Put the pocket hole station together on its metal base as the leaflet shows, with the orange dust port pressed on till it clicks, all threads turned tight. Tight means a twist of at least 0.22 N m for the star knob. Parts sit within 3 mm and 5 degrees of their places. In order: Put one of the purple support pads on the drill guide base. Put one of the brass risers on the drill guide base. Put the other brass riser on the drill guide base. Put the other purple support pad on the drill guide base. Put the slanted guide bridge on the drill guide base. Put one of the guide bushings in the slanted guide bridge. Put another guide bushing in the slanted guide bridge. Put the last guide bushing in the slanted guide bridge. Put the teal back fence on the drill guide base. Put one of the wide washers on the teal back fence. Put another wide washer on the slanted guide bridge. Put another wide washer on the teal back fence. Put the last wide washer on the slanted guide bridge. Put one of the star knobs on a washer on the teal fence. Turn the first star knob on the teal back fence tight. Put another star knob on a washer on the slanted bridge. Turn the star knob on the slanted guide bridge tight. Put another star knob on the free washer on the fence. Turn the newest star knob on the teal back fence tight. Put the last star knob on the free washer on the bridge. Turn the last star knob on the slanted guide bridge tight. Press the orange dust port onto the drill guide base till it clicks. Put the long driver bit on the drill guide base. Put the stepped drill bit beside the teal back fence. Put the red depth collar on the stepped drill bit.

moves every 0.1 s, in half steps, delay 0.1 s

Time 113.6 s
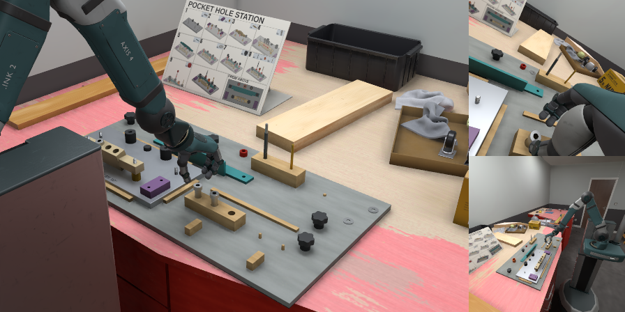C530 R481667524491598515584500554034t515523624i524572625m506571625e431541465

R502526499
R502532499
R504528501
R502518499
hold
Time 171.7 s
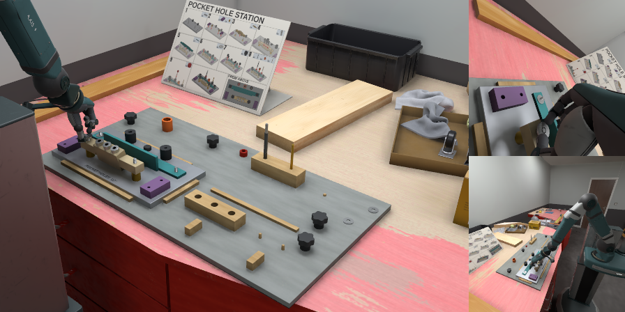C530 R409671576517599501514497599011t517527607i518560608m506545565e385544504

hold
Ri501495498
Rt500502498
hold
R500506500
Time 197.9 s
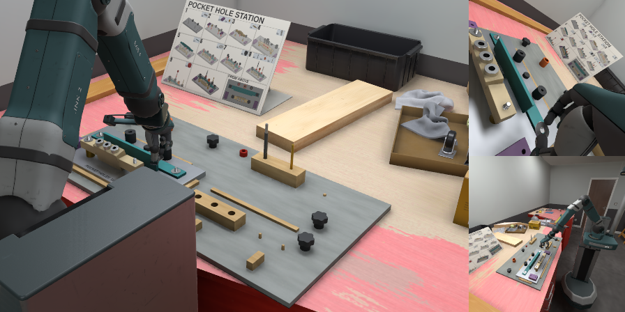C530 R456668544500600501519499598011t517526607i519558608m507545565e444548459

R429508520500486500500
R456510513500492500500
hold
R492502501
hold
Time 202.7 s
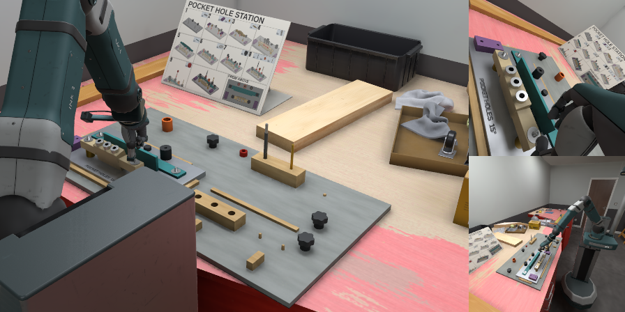C530 R444668548499600500512500599019t516523606i517571608m506544574e439549461

hold
Rt501500501i500501502m500500501
Rt501495509i500508511m500501512
Rt503482516i502521517m499514535
Rt500472516i506530514m499537547
Rt500470508i505526505m501557538
Rt498481502i506513500m502545518
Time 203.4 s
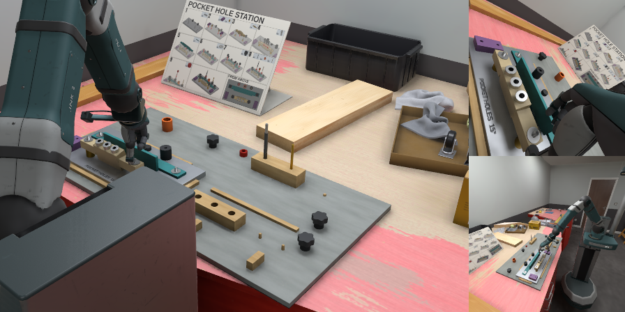C530 R444668548499600500512500599051t519508621i518592625m505554607e439549461

Rt498492499i503504499m502528502
Rt498496500m501513500
Rm500508500
hold
hold
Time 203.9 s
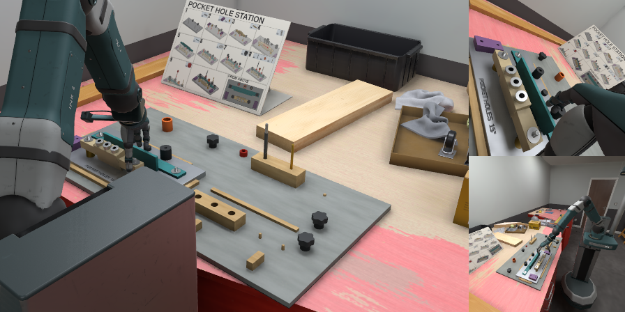C530 R444668548499600500512500599096t516488623i524605624m507605625e439549461

R516494492500504500500t500515501i500487501m500490500
R539488485500508500500t500517501i500484501m500488500
R569488474500514500500t500516501i500486501m500488500
R591494464500518500500t499513500i500488500m500488500
R605500460500522500500t499513500i500488500m500488500
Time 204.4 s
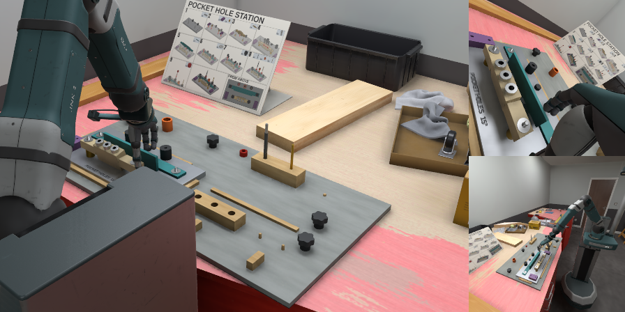C530 R451666545499600500517500598075t516503624i524591625m507595625e441547458

R608504459500522500500t500507500i500489500m500488500
R610506458499522498500t500505500i500495500m500489500
R612508455499522498500t500503500i500497500m500495500
R612506455500524500500t500499500i500499500m500500499
R612508455500524500500t501508499i500494499m500497499
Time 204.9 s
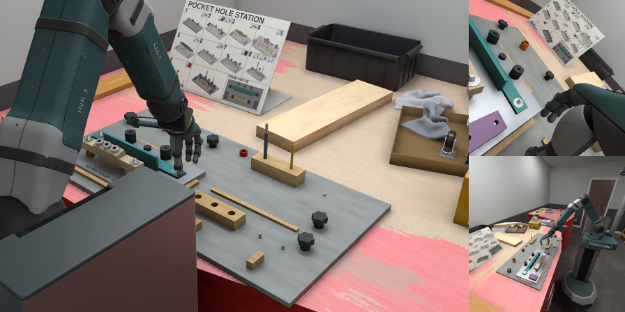C530 R477667535499600500536500593050t515514624i524579625m506579625e451546454

R612508457499524498500t500501500i500499500m500498500
R614508457499522498500t500508500i500496500m500495500
R612506455499522498500t500498501i500502501m500500501
R611506454499522498500t500498500i500502500
R611506454500522500500
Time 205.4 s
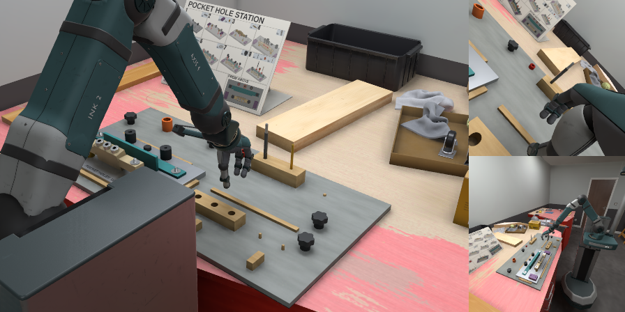C530 R504669524499600500555500584041t515520624i524575625m506576625e462548451

R612506455500522500500
R612508455499522498500
R612510455499520498500
R608512457499520498500
R600514459499518498500
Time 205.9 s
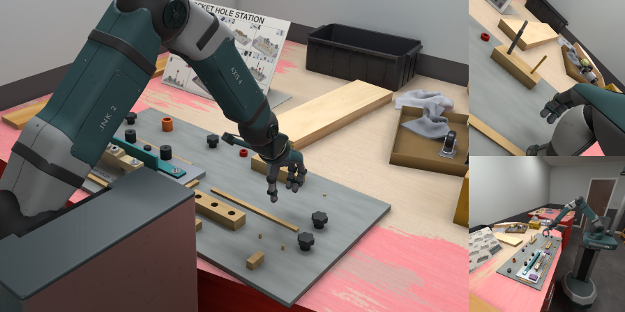C530 R532671514499600500570501572047t515516624i524577625m506578626e474552448

R578516467499514498500
R551518476499508498500
R525512487
hold
hold
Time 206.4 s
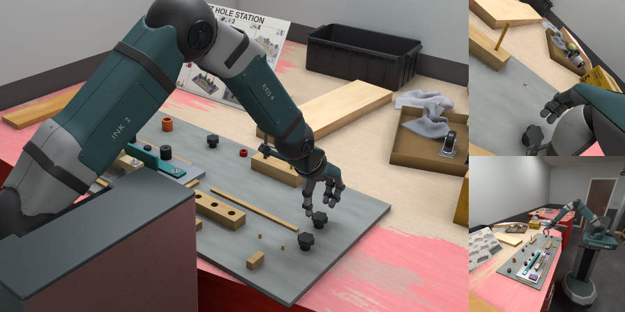C530 R549675507500600500577501564047t515516624i524577625m506578626e483558447

hold
R500512500
R500526500
R500532500
R500528500
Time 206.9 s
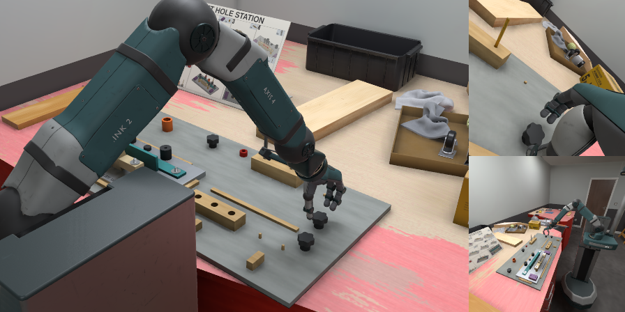C530 R549677507500600500577500564047t515516624i524577625m506578626e484560447

R500516500502502499500
hold
R500502500500500500500
R500500500
hold
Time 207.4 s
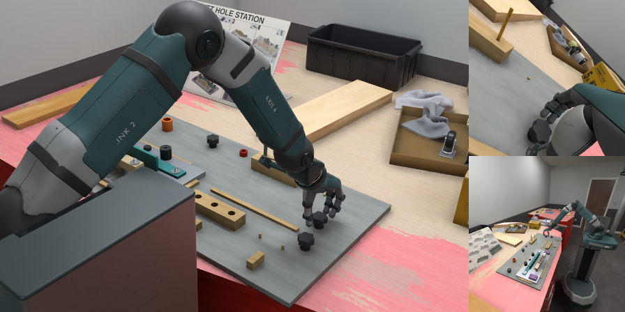C530 R549681507500600500577500564047t515516624i524577625m506578626e485562448

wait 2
Rt500505500i500495500m500494500
hold
Rt500505500i500495500m500494500
Rt500504500i500495500m500494500
Rt500504500i500495500m500494500
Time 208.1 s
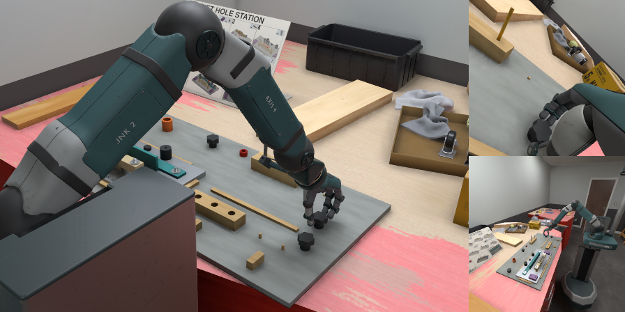C530 R549681507500600500577500564037t515520624i524573625m506572626e485562448

Ri500495500m500494500
Rt500504500i500495500m500494500
Rt500499500i500495500m500499499
Ri500495500m500500499
Rt500508498i500498499m500495498
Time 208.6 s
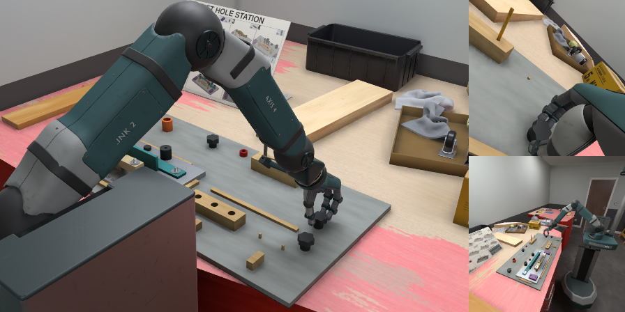C530 R549681507500600500577500564029t515522625i524566626m506566626e485562448

Rt501517496i499496498m500492497
Rt501514497i499498498m500494498
Rt501514497i499495499m499493498
Ri499494499
Rt501514497
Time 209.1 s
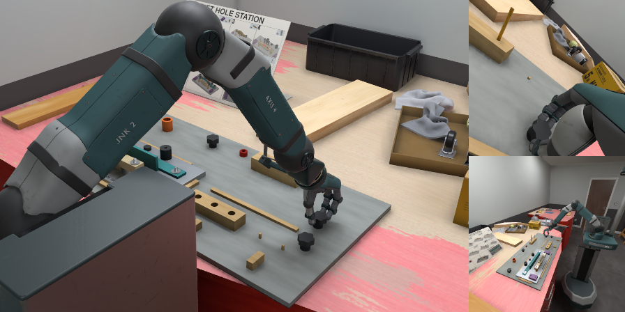C530 R549681507500600500577500564027t516524624i524566625m506565625e485562448

Ri499493498m500492497
hold
R498490501t500515497
R494472502m500492497
R473464514500494500500t500516496i499493498
